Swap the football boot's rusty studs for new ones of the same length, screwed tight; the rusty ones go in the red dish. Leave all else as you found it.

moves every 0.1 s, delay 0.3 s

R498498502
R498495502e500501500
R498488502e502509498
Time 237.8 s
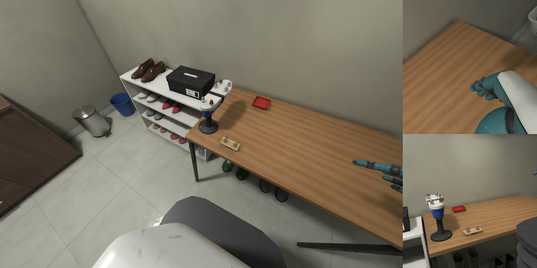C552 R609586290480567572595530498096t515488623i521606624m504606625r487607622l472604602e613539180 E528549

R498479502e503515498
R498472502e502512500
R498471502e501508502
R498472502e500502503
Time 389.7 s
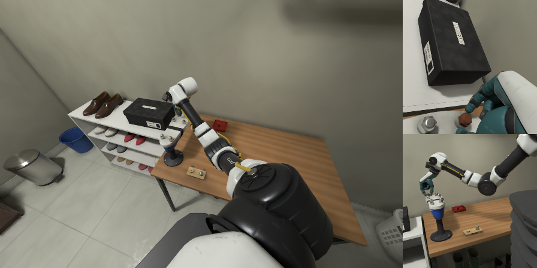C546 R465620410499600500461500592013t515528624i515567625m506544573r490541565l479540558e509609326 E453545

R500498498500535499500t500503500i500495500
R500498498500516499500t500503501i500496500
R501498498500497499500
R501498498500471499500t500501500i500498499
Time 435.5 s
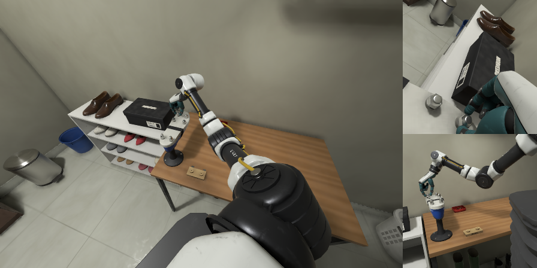C546 R465620410500600501406500534007t515531624i515562625m506544574r490540566l478539560e520600335 E453545

R500498499500560500500t502513496i503486495
R500498499501562500500m500500497r500500497l501500497
R500498498501562499500m500500497r500500497l501500497
R500498498500561499500t502513496i501487496m500500497
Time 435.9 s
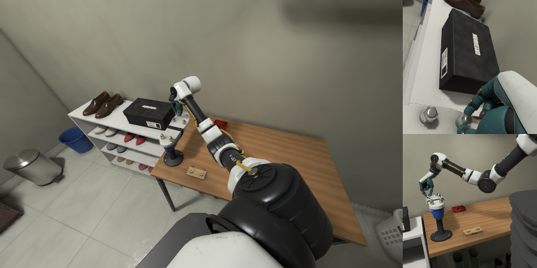C546 R465621410500600499433500574005t515533624i516561625m506544573r490540565l479539558e518606331 E453545

R500498498500560499500m500500497r500500497l500500498
R500498498500558499500m500500497r500500497l500500498
R500498498500554499500
R500497498500546499500t501507498i501493498m500500499r500500499
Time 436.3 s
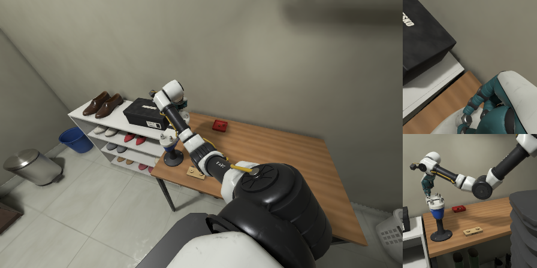C546 R465621410499600500521501598004t515533624i517560625m506544569r491540561l480539555e495606324 E453545

R500497498500535499500t500501500i500499500m500500501r500500501l500500501
R500497497500515499500t500498500i500502500m500500502
R500498497500488500500t500496500i500504500
R500498498500468500500r500500501
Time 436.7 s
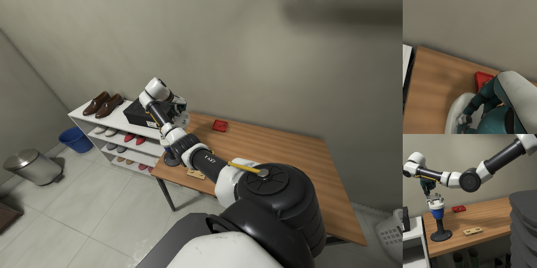C546 R466621410499600500575500567004t515533624i516560625m506544566r491540558l479539553e485596326 E453545

R501498498500456500500t500498500
R501498499500447500500i499502500m500500501r500500502l501500501
R501499499500441500500t500499500m500500502l500500503
R500498499500439500500i499502500m500500502r500500502l500500503
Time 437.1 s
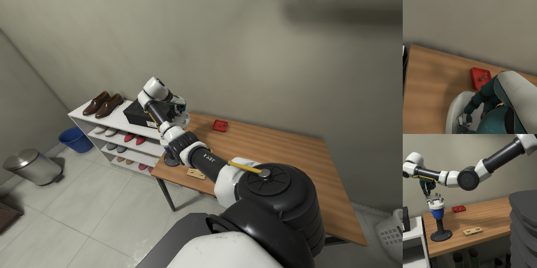C546 R466621410500600500571500571010t515529624i516564625m506544568r491539560l479539554e486597325 E453545

R499497498500439500500t500498501m500500502r500500502l500500503
R499497499500439501500m500500502
R500497499500439501500m500500502r499500502l500500502
R500497499500441501500m500500502
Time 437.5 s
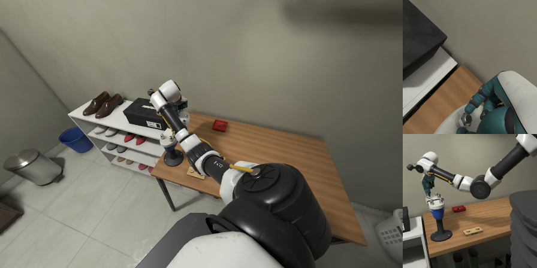C546 R465621410501600499491501600012t515528624i515566625m506544570r491539562l479539557e506609325 E453545

R500497498500446501500t500506500i500495500m500499503r499501503
R500497498500457502500r500501502l500500501
R500498498500471502500t500506500i500495500
R500497499500486501500t500503499
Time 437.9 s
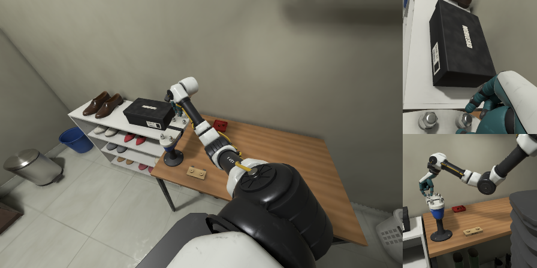C546 R465621410502600500421501562014t515527625i515567625m506544572r490539564l479539559e519603333 E453545

Rt501507498i501494498m500500499r500500499l500500499
Rt501513496i502488496m500500497r500500497l501500497
Rt501515495i502486495
R500498498500502500500t501515495m500500497r500500497l501501497
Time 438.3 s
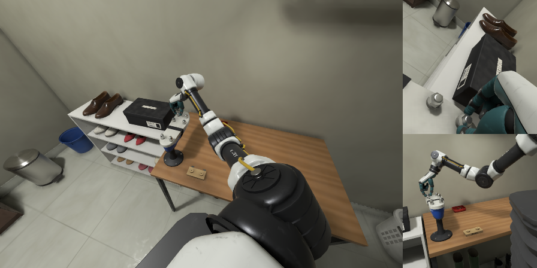C546 R465621410500600501405500531006t515531625i515562626m506543574r490540566l478539560e519599336 E453545

R500498498500519500500t501516495m500500497r500500497l501501497
R500498498499539500500i502487495m500500497
R500498498500554500500t502515495m500500497r500500497l500500498
R500498499500559500500
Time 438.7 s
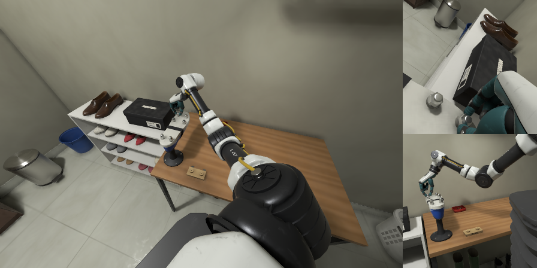C546 R465621410500600500405500532003t515533624i516560625m507543571r490540563l479539557e519599336 E453545

R500498499500560500500m500500497r500501497l500500498
R500498499500561500500
R500498498500562499500m500500497r500501498l500501498
R500498498500561498500
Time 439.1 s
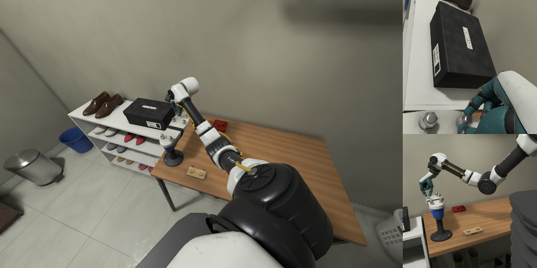C546 R465621410499600499451500587003t515534624i516560625m507543568r490540559l479540554e512609327 E453545

R500498498500560498500m500501498r499501499
R500498498500558499500
R500497498500552499500t501508498i501493498
R500497498500541499500t501500500i500500501m500499501r501499500
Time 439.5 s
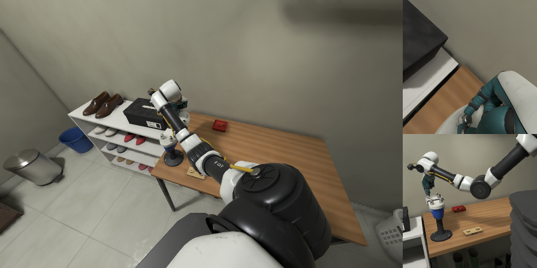C546 R465621410499600499522501597003t515534624i516560625m507544565r490541557l478541552e497607324 E453545

R500497498500518499500t500498500i500502500
R501498498500488499500t500496500i500504500
R501499498500466500500i500503499
R501498498500453500500
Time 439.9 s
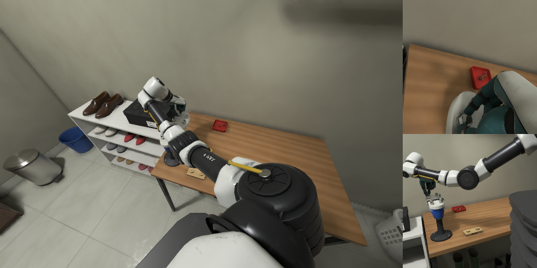C546 R465621410499600500580501560005t515533624i515561625m507544564r490541557l478541552e484593327 E453545

R500497498500447500500t501497500m500499503r500499502l500500503
R500498498501444500500t500498500i499501500m500498504r499501505l500499503
R500498498501443500500t500498500m499500506r499500505l500498506
R500498499500443500500i500501501
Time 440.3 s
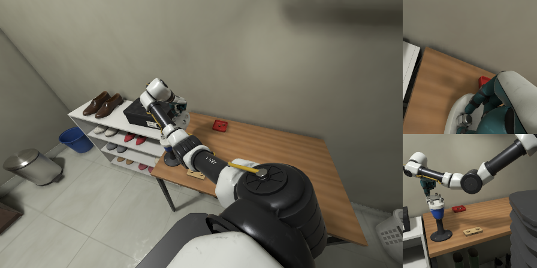C546 R465621410500600499547501588010t515529624i516565625m507543565r491541557l478541552e493605324 E453545

R500498499500444500500m500501503r500500502l501499504
R500498499500444501500m500500502r500500502
R500498498500443501500m500500502r500500502
R500497498499444501500r500500502l500500501
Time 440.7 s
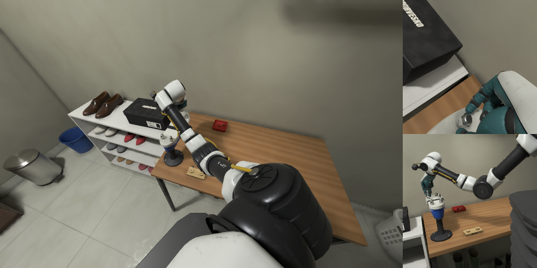C546 R465621410501600500481500598012t515527624i515567625m506542570r490540562l478539557e506609325 E453545

R500497499499447501500t500503500i500496500m500501502r500500502
R500497499499459501500t500504500i500494500
R500497499500476502500t500504500i500494500
R500497498500492501500t500504500
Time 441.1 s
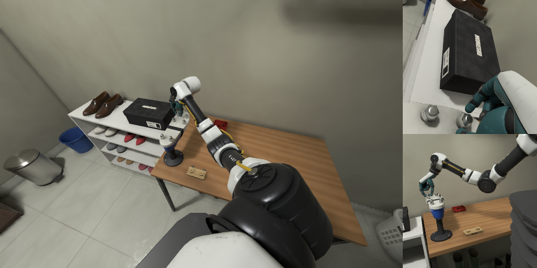C546 R465621410501600500418501557013t515527624i515567626m506542573r490540564l479539559e519604333 E453545

R501497498500503500500t500501500i500497499
R501498498500521500500t501506498i501493497m500500499r500500499l500500499
R500498498500538500500t501511496i502487495m500500497r500500497l501500497
R500499498500551500500t501513496i502485495
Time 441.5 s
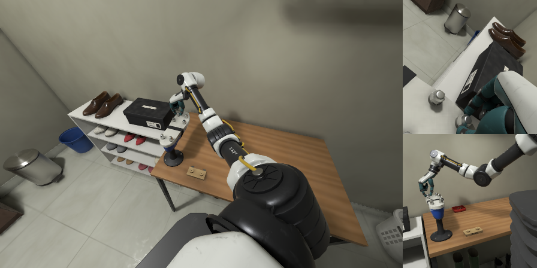C546 R465621410500600500402500522006t515531624i515561626m506543574r490540566l479539560e518597337 E453545

R500498498500557500500m500500497r500500497
R500498498500560500500t502512496m500500497r500500497l501501497
R500498498500561500500i503485495m500500497
R500498498500561499500m500500497r500500497
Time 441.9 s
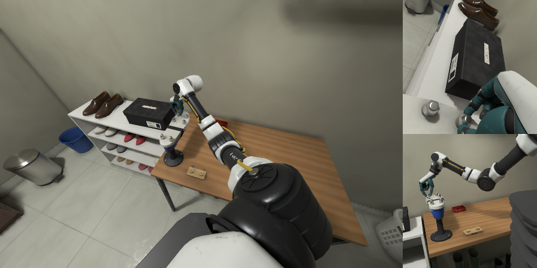C546 R465621410500600500421500561004t514533623i516560625m506543572r490540563l479539557e520604332 E453545

R500498498500561499500m500500497r500501497l500500498
R500498498500561499500
R500498498500560499500t503512496m500500497r500501497l500500498
R500498497500553498500t502507498i501492497m500500499r500500499l500500499
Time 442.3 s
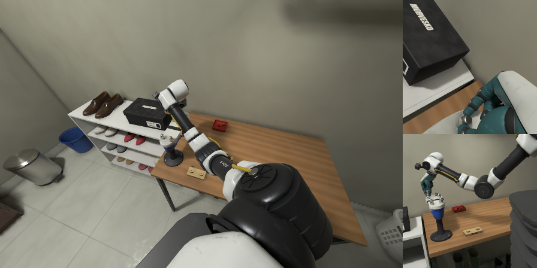C546 R465621410499600499491501600004t514533623i517560625m507544568r490540560l479540554e505609325 E453545

R499497497500542498500t500501500i500499500m500500501r500499501l500500501
R499497497500518499500t500498500i500502500
R500498498500487500500t500496500i500504500
R501499498499462500500
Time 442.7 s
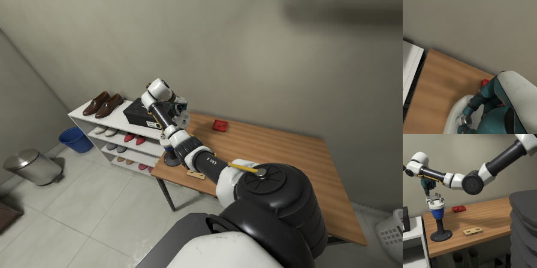C546 R466621410499600500566500576004t514532623i517559625m507544565r490541557l479540552e487599325 E453545

R501498498500449500500t500499500i500502500
R501497498500443500500
R500498498500440500500t501500500i499502500m500500502r500500502l501500502
R499498499500439500500
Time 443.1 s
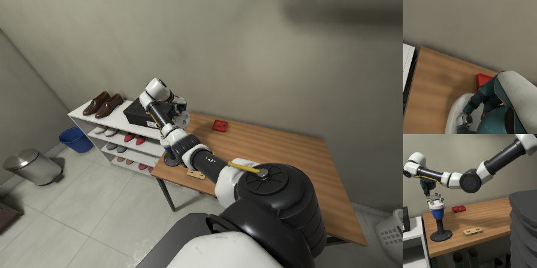C546 R466621410500600500553501585010t514529623i517564625m507544567r490540559l479540554e492604324 E453545

R499498499500439500500m500500503
R500497499500439501500t500499501i499501500r500500502l500500502
R500497498500441501500t500498501m500500502
R500497498500444501500t500500501i499498500m500500505r500500505l500499504
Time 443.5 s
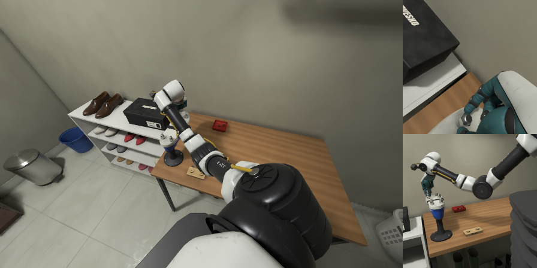C546 R465621410501600499485501599010t515529623i516565625m507544568r491540560l479540555e505609325 E453545

R500497499500451501500t501505500i500495500
R500497499499461502500l500500502
R500497499499476502500t500501500i500499500
R500498498500489501500t500505499i500495499m500500499r499500499
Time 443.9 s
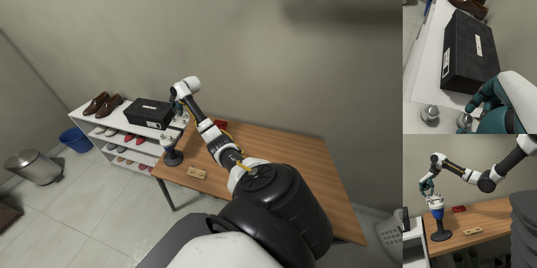C546 R465621410501600501413501549012t515528625i515565626m507543573r491540564l479539558e519601335 E453545

R500498498t500511497i501490497m500500497r500500497l500500498
Rt501516495i502485495r500500497l501500497
Rm500500497r500500497
R500498499500506500500t501515495i502486495m500500497r500500497l501501497
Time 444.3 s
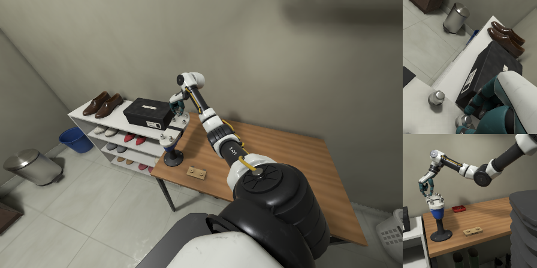C546 R465621410500600500402500522006t515531624i515561625m507544574r490540566l479539559e518597337 E453545

R500498499500524500500m500500497r500500497
R500498498500542500500m500500497r500500497l500500498
R500498498500554500500m500500497r500500497l500500498
R500498498500559500500
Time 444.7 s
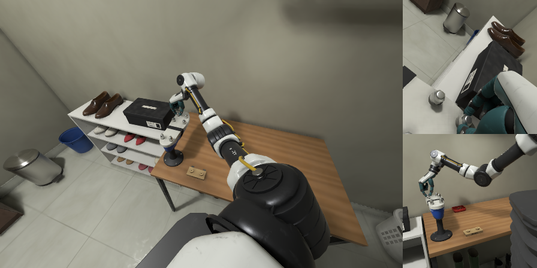C546 R465621410500600500403500524004t515533624i516560625m507544571r490540562l479539556e518597337 E453545

R500498499500560500500t502514496m500500497r500501498l500501498
R500498499500561500500
R500498498500562499500m500500497r499501498l500501498
R500498498500562499500
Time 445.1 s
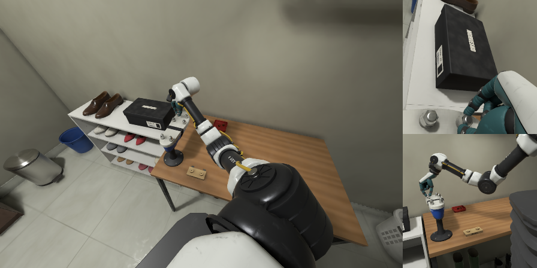C546 R465621410500600500438500579004t515533624i516560625m507544567r490540559l479540553e517607330 E453545

R500498498500560499500
R501498498500558499500t502512496i502489496m500501499r500501499l500501499
R500498497499550499500t501505499i501495499r500501500l500501500
R500497497499538499500t500499500i500501500m500500501r500500501l500500501
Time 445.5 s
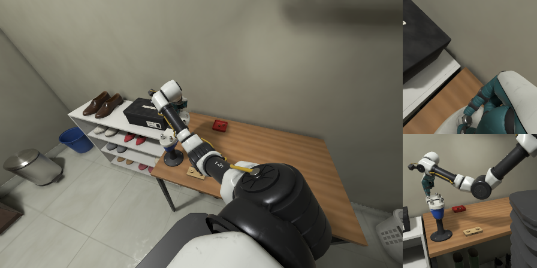C546 R465621410499600500528500596004t515533624i516560625m507544564r490541557l478541551e494605324 E453545

R500497498500509499500t500497500i500503500l500499501
R500498498500477499500t500495500i499504500
R501499497500455500500
R501498498500445500500
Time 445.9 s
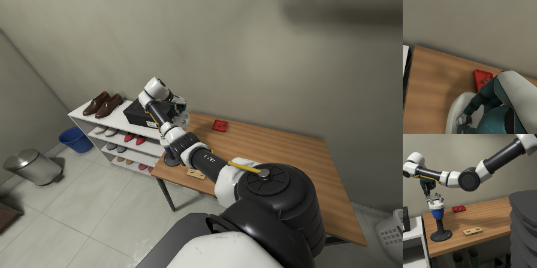C546 R466621410499600500576501565005t515532624i516561625m507545563r490542557l478542551e485595326 E453545

R501498499500441500500i500502500m500501503r500500502l501499503
R500498499500439500500t500499500m499500504l501499504
R500498499501439500500m499500504r500499506
R499497499501439501500m499501504r500499504
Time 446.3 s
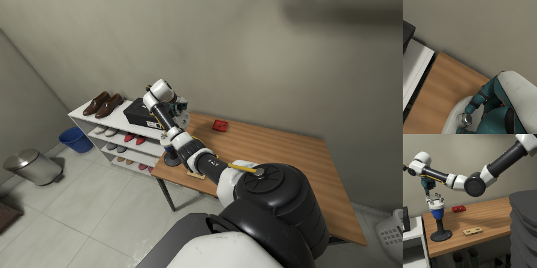C546 R465621410500600499528501596012t515528624i515565625m507544565r490541557l478541552e498607324 E453545

R499497498500439501500m500500502r500500504l500500502
R500497498499442501500m500500502r500500502
R500497498499446501500t500505500i500495500m500499504r500500503l500499503
R500497499500455501500m500499504
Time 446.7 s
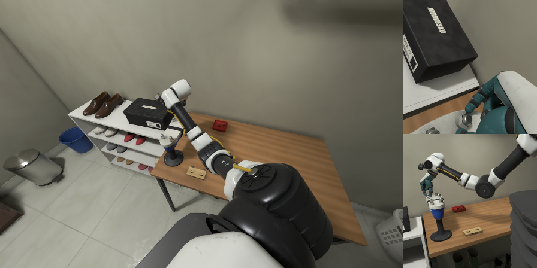C546 R465621410501600500457500590013t515527624i515567625m506544569r490540562l478540556e512609327 E453545

R500497499500467502500i500495500
Rt500501500l501500501
R500497498499502501500t501505499i501495499m500500499r500500499l501500500
R500498498500525500500t501511497i502489497m500500497r500500497l501501498
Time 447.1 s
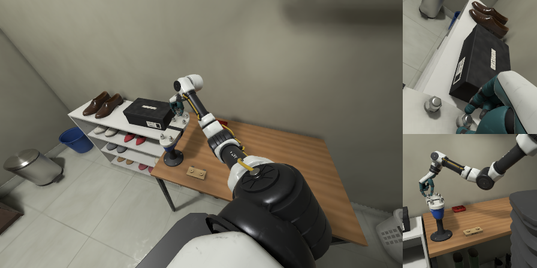C546 R465621410501600501405501533007t515531624i515563626m506543573r490540566l478539559e519598336 E453545

R500498498500543500500t501515495i502485494
R500498498500553500500m500500497r500500497l501500497
R500498498500558500500t502515495i502485494m500500497r500500497l500500498
R500498498500560500500m500500497l500500498
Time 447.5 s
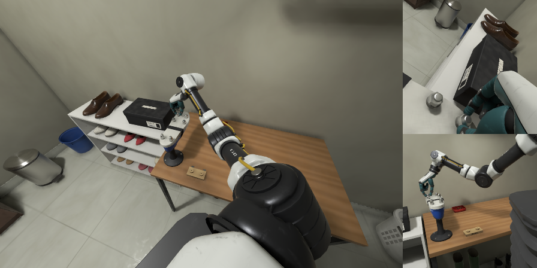C546 R465621410500600500410500545004t515533624i516560625m506543572r490540564l479539558e520603333 E453545

R500498498500561500500m500500497r500500497l500500498
R500498498500561499500t503514496i503485495m500500497l500501498
R500497498500561498500m500500497r500501497l500501498
R500497498500559498500
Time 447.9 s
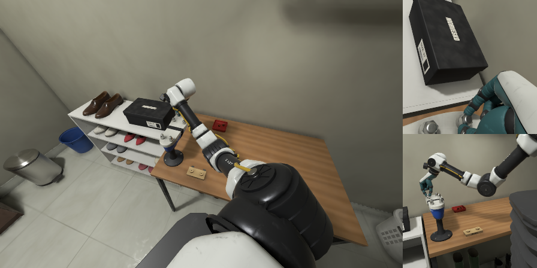C546 R465621410499600499469500595003t514533624i516560625m506544569r490540561l479540555e508610325 E453545

R500498498500556499500m500500498l500500498
R500498498500549499500t501507498i500493498m500500499l500500499
R500497498500539499500t500500499i500501500m500500501r500499501l500500501
R500497498500514499500t500498500i499503500
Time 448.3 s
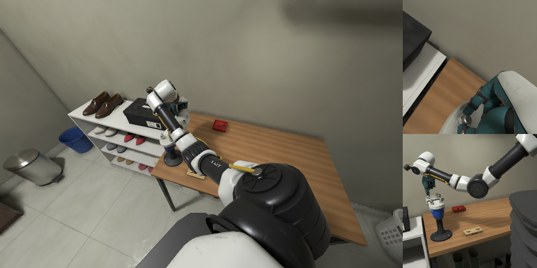C546 R466621410499600500540501592004t515533624i517560625m506544566r490541558l478541553e493605324 E453545

R500498498500484499500t500496500i500504500
R500498498500462500500i500503500
R501498498500451500500m500500501
R501498498500446500500t500498500i499502500m500500502r500500502l501499502
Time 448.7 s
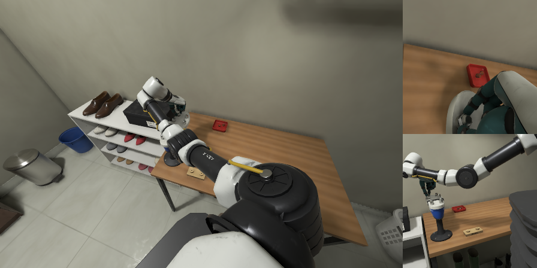C546 R466621410500600500579500561006t514532624i517562625m507544566r490540559l478541553e484593326 E453545

R500498498500443500500t501498500m500501504r500499503l501499504
R500498499500442500500m500501504r500501504
R500498499500442500500m500501504r500501503l500499504
R500498499500442501500i499501500r500501503l500500502
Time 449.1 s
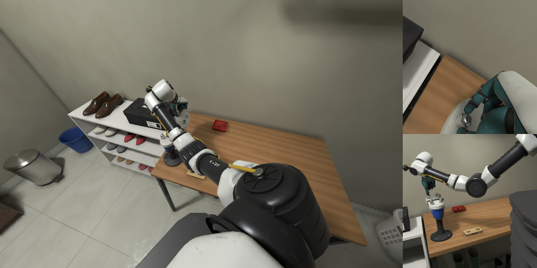C546 R466621410500600500521500598011t514528624i516565625m507544567r490540560l479540555e499608324 E453545

R499497498500442501500m500500502
R500497498500443501500r500500502l500500501
R500497498499445501500m500500501
R500497499499449501500t500503500i500495500m500499502
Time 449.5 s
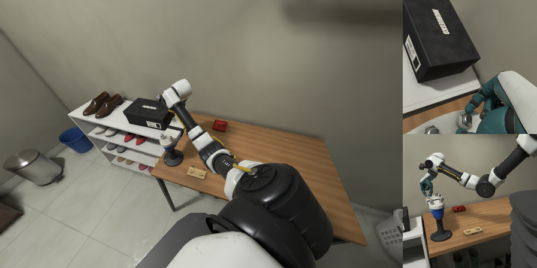C546 R465621410501600500453501589013t515527624i515566625m507545572r490540564l479539559e513609328 E453545

R499497499499462502500
R499497498500477502500t500503500i501495500
R500498498500491501500t500503501i501496500
hold
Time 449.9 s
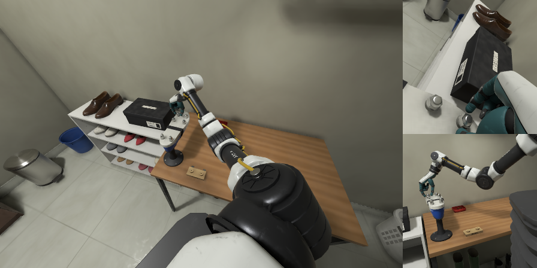C546 R465621410501600500403501526011t515528624i515565626m507544574r490540566l479539560e517596337 E453545

Rt500502499i500497499
Rt501507497i501492497m500500497r500500498l500500498
R500498498t501512496i502487495r500500497l501500497
Rt501512496i502487495m500500497
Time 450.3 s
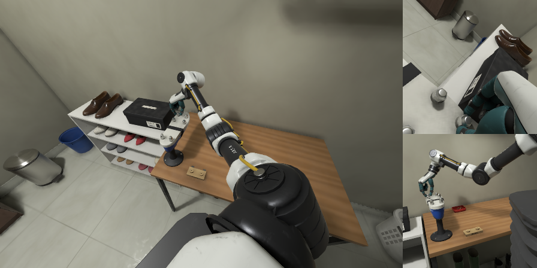C546 R465621410500600500401500513007t515530625i516561626m507543574r490540566l479539560e517595338 E453545

Rt501513496i502487495m500500497r500500497l501501497
Rt501513496m500500497r500500497
Rm500500497l500500498
R501497498m500500497r500500497l500500498
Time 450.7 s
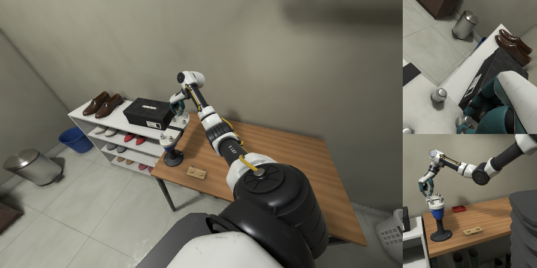C546 R465621410500600500401500513004t515532624i516559625m507544571r491540563l479539557e517595338 E453545

hold
Rm500500497r499501497l500501498
hold
Ri502486495m500500497l500501498
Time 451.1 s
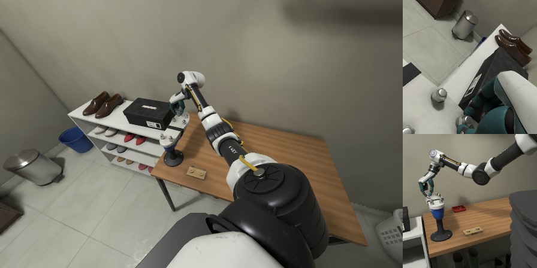C546 R465621410500600500401500513004t515532624i516559625m507544567r491540560l479540554e517595338 E453545

hold
Rt502520493i504480492m500501498r500502499l500501499
Rt503528489i506472487
R501497499500508500500t503528488i505471486
R501497498500526499500t504528488r500501499
R501497499500542499500
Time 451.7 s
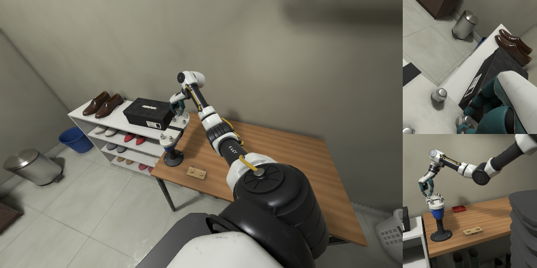C546 R465621410500600500401500513004t515533623i517559625m507544563r490542557l478541552e517595338 E453545

R501497498500550500500i505471485
R501497498501550500500
R501497498501550500500
R501497498500551500500
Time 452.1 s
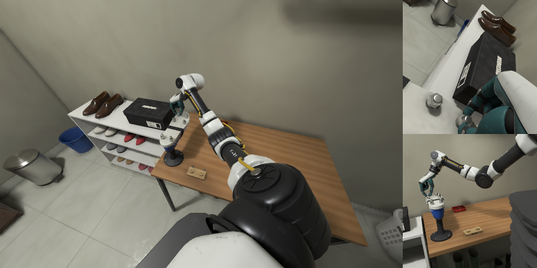C546 R465621410501600499409501542003t514534623i517559625m507545563r490543556l478542551e520601335 E453545

R501497498500551500500
R501497498500551499500
R501497498500550499500
R501497498500549499500
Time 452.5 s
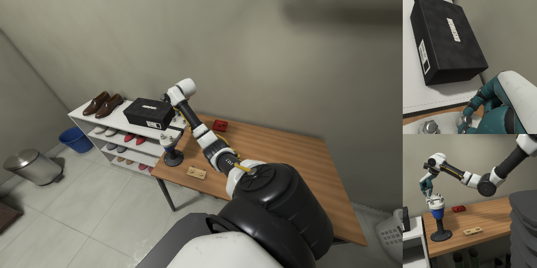C546 R465621410499600500465500594003t514534623i517559625m507545563r490543556l478542551e509610326 E453545

R501497498500546499500
R501497497500541499500t508528488l500500499
R501497497500535499500
R502497497499531499500
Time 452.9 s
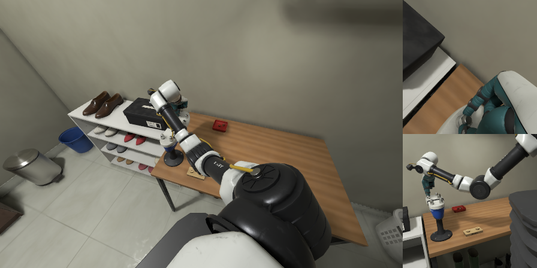C546 R466621410499600500532500595003t512534623i517559625m507545563r490543556l478542551e494605323 E453545

R502497497499525499500t513528488i504472486
R502497496499522499500
R502497495499521499500t516529487
R501497495499517500500
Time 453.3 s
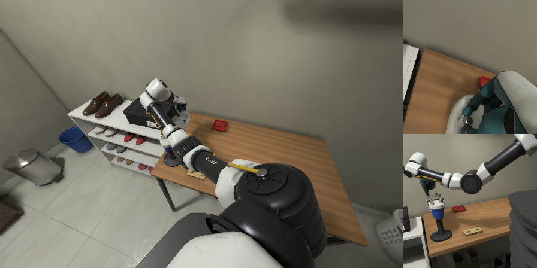C546 R466621410499600501568500574002t508534623i518558624m507545563r490543556l478542551e487599324 E453545

R501497495499510500500
R501497495499504500500t518529487
hold
Rt520530486
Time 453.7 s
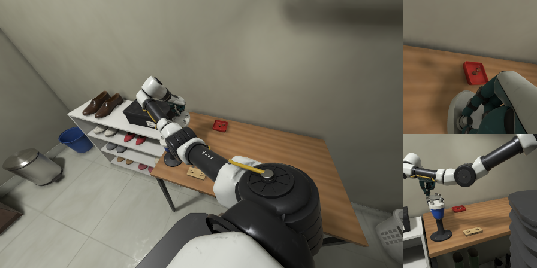C546 R466621410500600501585500552002t508534623i518557624m507545563r490543556l478542550e482590326 E453545

R501497497500500500500
hold
Rt521530486
hold
R500498498500500500500t523530486
